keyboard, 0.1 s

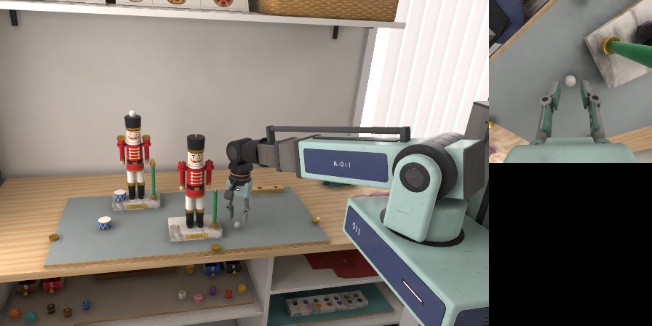R 16 650 1107, 0 100 0, -96 0 29, 35. Base. Camera 705, 2 38 92, 100 -6 0

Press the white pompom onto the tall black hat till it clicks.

> f4
